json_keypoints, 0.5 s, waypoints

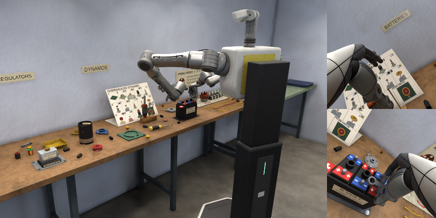R 685 -3 972, 5 -1 -100, 95 31 4, 1, tips 18 38 122, 19 62 123, 7 48 68, -11 47 60. L 650 275 1039, 63 10 -77, -74 -22 -63, 97, tips 9 5 134, 26 -108 135, 7 -107 135, -11 -43 71. Base. Camera -1166 1042 1538, 88 -37 -30, -39 -92 1
{"right": {"points": [679.5, -2.4, 1091.6, 675.3, -6.6, 971.3, 694.9, -0.2, 972.1], "thumb": [17.7, 38.3, 121.7], "index": [18.9, 61.9, 122.9], "middle": [7.2, 48.2, 67.8], "ring": [-11.1, 46.7, 60.1]}, "left": {"points": [574.4, 263.4, 1131.4, 606.3, 262.1, 1001.8, 692.9, 288.2, 1075.3], "thumb": [9.5, 5.1, 133.9], "index": [26.1, -107.8, 135.4], "middle": [6.6, -107.3, 135.0], "ring": [-11.0, -43.1, 71.4]}, "base": [0.0, 0.0, 0.000]}

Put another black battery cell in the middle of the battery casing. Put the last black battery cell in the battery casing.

{"right": {"points": [682.5, 14.6, 1085.8, 672.7, 11.2, 965.8, 691.7, 17.4, 965.7], "thumb": [14.7, 51.3, 116.3], "index": [20.9, 50.5, 116.6], "middle": [7.2, 48.0, 67.6], "ring": [-11.1, 46.8, 60.2]}, "left": {"points": [549.7, 316.6, 1124.7, 597.1, 318.9, 1000.0, 674.3, 342.3, 1084.2], "thumb": [9.5, 5.6, 133.9], "ring": [-11.0, -43.2, 71.5]}}
